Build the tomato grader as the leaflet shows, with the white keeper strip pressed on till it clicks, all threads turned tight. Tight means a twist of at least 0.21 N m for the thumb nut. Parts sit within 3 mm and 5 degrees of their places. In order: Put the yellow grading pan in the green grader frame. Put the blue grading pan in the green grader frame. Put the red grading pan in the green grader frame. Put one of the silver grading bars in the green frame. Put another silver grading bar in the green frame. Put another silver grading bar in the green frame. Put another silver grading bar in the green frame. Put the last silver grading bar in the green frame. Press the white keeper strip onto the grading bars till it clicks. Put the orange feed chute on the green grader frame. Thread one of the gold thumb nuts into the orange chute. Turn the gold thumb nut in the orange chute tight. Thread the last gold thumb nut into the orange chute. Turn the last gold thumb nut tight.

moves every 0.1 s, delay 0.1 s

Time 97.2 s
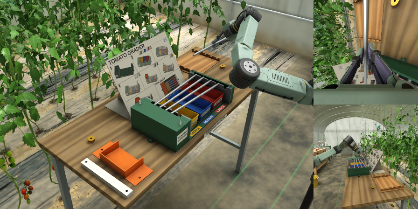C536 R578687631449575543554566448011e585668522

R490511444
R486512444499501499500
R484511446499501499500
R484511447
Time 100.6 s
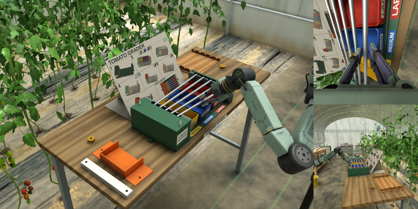C536 R554715547450576541551564443019e623714454

R503476484503495497500
R491472473506491495500
R479476468509488494500
R474483468510487493500
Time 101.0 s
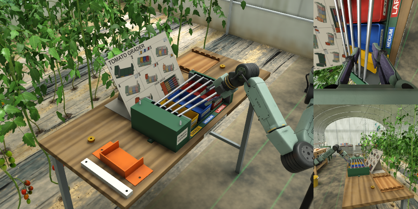C536 R554706541450576541558565451038e625710452

R472489469510486493500
R472492471509485493500
R473493473509485493500
R475493475510486493500
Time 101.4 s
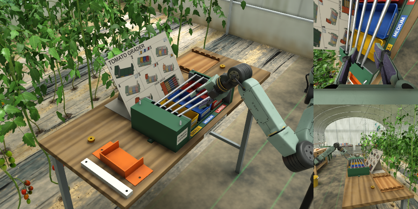C536 R542701528450576542573563473046e625708451

R476494476510486493500
R476494476510485493500e494498503
R477494477509486493500e493499504
R477494476510486493500e494496503
